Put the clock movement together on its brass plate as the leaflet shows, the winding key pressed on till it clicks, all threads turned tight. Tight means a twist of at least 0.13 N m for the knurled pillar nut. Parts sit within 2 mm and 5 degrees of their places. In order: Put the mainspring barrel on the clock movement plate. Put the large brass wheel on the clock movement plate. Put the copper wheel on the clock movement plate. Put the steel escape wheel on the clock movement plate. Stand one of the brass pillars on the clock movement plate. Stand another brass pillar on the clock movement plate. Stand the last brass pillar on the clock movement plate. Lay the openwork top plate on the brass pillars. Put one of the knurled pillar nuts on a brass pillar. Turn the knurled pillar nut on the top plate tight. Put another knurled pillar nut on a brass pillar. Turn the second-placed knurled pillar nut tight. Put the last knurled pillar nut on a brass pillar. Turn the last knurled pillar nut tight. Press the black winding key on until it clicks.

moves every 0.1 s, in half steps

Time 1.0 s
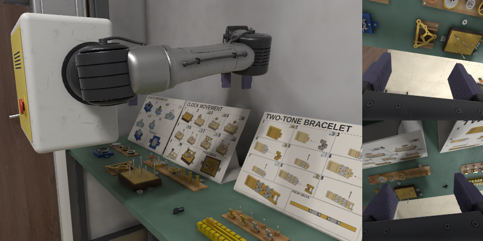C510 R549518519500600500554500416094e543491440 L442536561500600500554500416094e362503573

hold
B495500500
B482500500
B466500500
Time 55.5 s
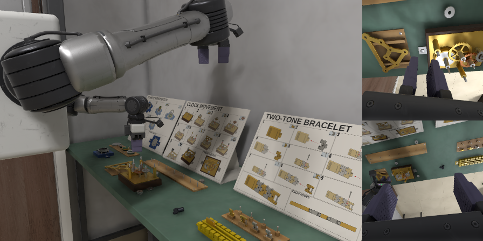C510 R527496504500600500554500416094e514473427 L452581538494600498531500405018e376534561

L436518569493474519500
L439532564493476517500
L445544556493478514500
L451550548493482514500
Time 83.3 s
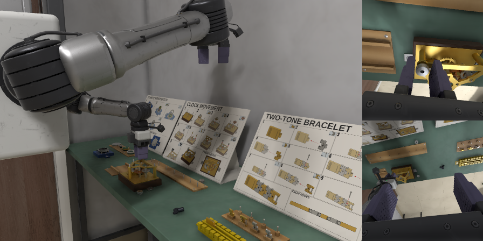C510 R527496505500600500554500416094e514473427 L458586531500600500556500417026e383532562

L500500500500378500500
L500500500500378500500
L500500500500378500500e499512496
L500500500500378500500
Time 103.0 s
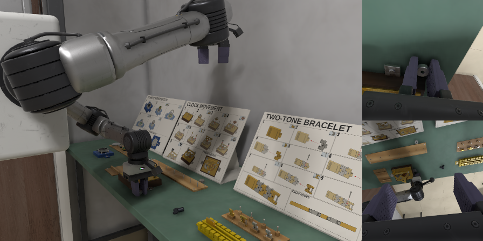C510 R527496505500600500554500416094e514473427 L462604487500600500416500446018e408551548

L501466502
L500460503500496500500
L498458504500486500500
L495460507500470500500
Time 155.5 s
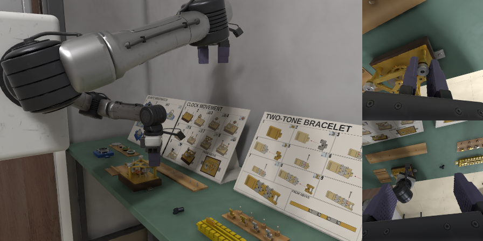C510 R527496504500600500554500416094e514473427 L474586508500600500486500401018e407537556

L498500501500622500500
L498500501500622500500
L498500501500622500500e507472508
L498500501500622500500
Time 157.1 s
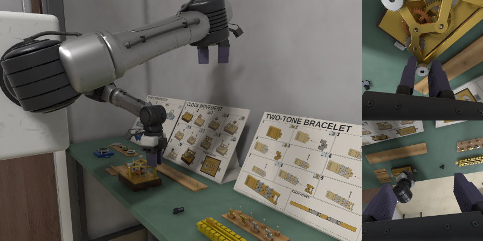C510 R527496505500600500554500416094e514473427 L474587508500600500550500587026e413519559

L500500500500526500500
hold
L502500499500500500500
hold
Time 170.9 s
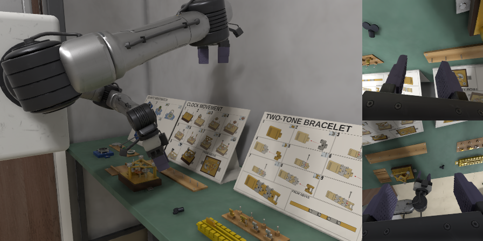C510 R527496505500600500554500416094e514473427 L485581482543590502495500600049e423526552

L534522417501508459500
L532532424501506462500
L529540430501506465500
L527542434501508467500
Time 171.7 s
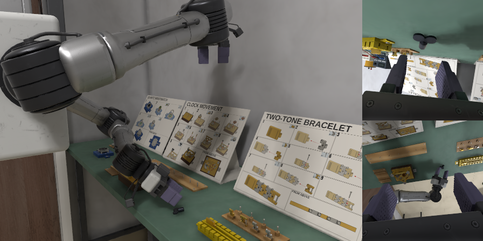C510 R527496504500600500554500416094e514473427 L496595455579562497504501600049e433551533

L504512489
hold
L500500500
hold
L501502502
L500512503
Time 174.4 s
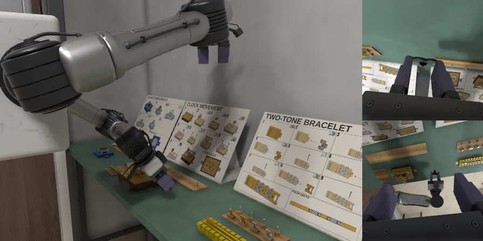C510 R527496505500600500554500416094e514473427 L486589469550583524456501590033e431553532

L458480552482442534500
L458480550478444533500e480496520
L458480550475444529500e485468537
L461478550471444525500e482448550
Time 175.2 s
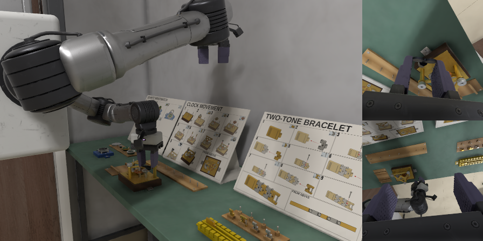C510 R527496505500600500554500416094e514473427 L469579489501600501404500527033e418542548

L466484543463444509500
L469490543463444503500
L469494543462444499500e390510527
L470496542461444494500e384510519
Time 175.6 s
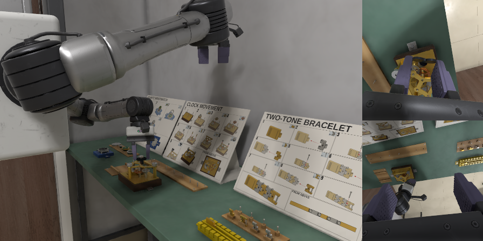C510 R527496505500600500554500416094e514473427 L463577498505596473401500485033e397544555

L472498543462446490500
L473498545464446489500
L474498546466444485500
L477496547467444481500
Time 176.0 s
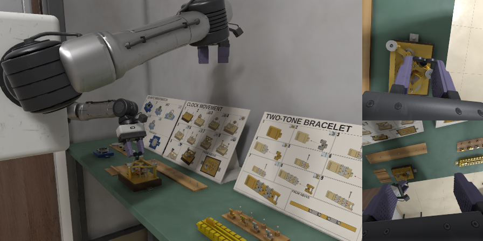C510 R527496505500600500554500416094e514473427 L457577508529585455416500446033e371542558

L477496547469444477500
L477496549471444472500
L478496551475446471500
L480502544480454475500
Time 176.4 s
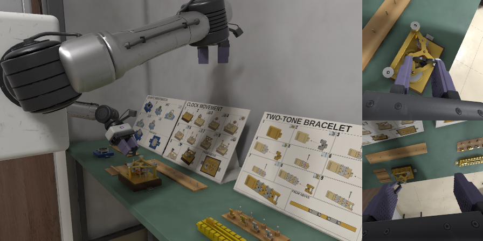C510 R526496505500600500554500416094e514473427 L452576518561567458444500417033e348531557

L486512533487466479500
L495522518494480487500
L500526506
L501518502
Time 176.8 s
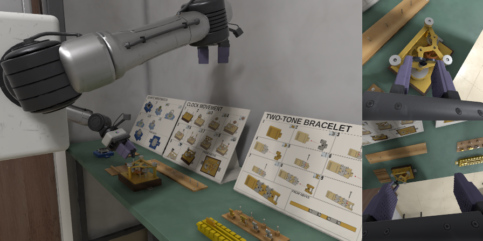C510 R527496504500600500554500416094e514473427 L451580521571560464455500411033e342528556

L500508500500500500500
hold
hold
L502500499498500501500
L502504499496500501500
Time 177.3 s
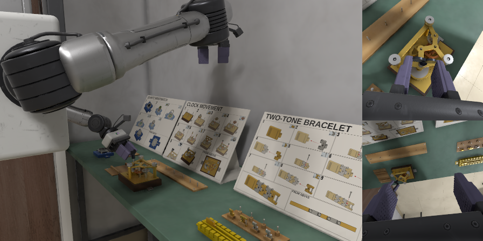C510 R527496505500600500554500416094e514473427 L451581521571560464455500411033e342528555

L500506500496500501500
L500508500
L500506500
hold
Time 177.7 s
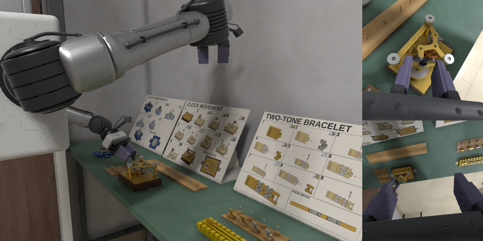C510 R527496505500600500554500416094e514473427 L451582521571560462455498411033e342529555

hold
hold
L500506500
L500512500
L500514500
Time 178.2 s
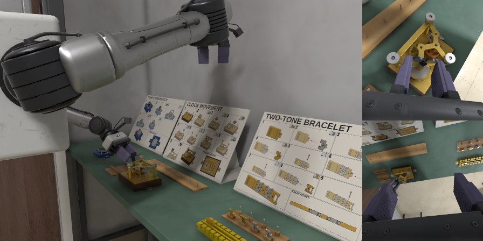C510 R527496505500600500554500416094e514473427 L451584521571560462455498411033e342530555

L500512500
L500510500
L500514500
L500514500
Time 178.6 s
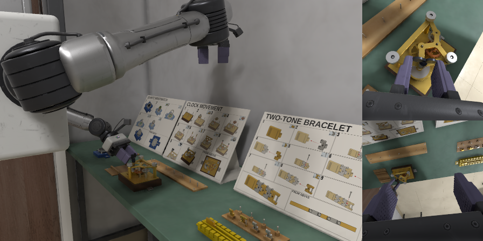C510 R526496505500600500554500416094e514473427 L451585521571559462455498411033e342531555

hold
hold
L500510500
L500504500
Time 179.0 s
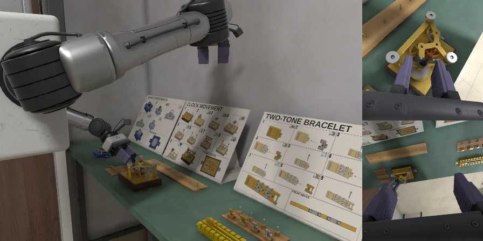C510 R527496505500600500554500416094e514473427 L451585521572559462455498411033e342531555

L500500500
L500498500
L500496500
hold
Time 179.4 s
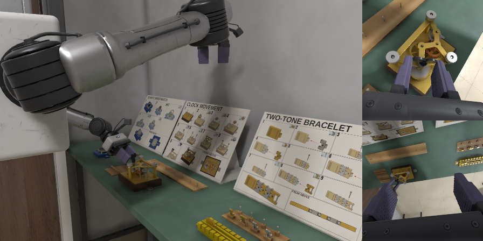C510 R527496504500600500554500416094e514473427 L451585521570560463455498411033e342531555

hold
L500498500
L500500500500500500510
L500502500500500500506
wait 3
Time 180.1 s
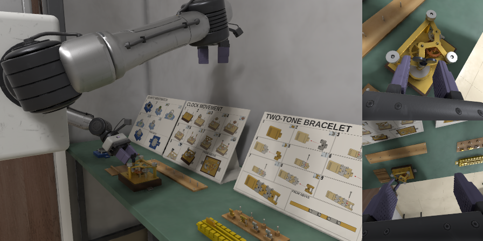C510 R527496505500600500554500416094e514473427 L451585521570560463455498411039e342531555

hold
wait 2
L500486500
L500470500
L497454503504500507500
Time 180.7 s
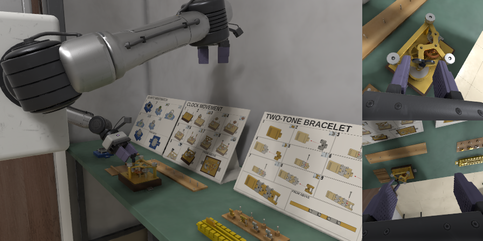C510 R527496504500600500554500416094e514473427 L451582521571560463455498411039e342529555

L493446504509500519540
L485444507519500537540
L476450513528498553540
L473452515533498562540
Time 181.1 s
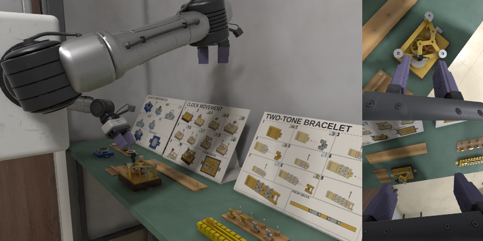C510 R527496505500600500554500416094e514473427 L447571523553580472456498410044e345524558

L472450517532498565540
L472450517531500560540
L473454515529500554532
L479466510522500544500
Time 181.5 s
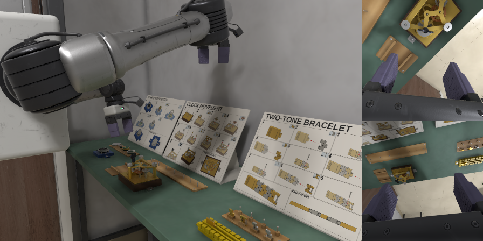C510 R527496505500600500554500416094e514473427 L442561526519598491457500410075e361529562

L487478506515500529500
L494490502507500515500
L497496500
L499500498
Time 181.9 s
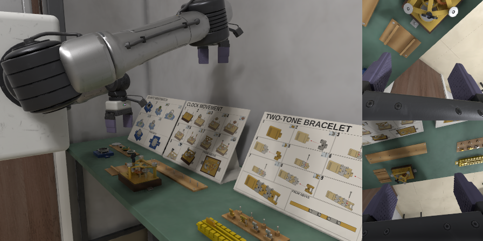C510 R527496505500600500554500416094e514473427 L440557527500600500458501409094e368529562

hold
hold
hold
hold
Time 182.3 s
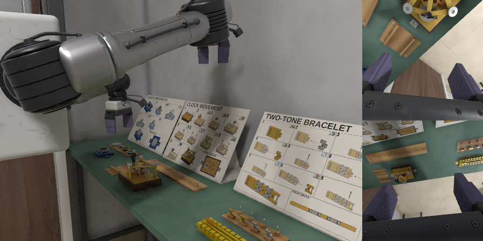C510 R527496505500600500554500416094e514473427 L440557527500600500458500409094e368529562

hold
hold
hold
hold
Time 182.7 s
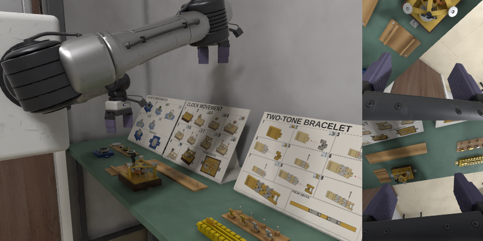C510 R527496505500600500554500416094e514473427 L440557527500600500458500409094e368529562

done
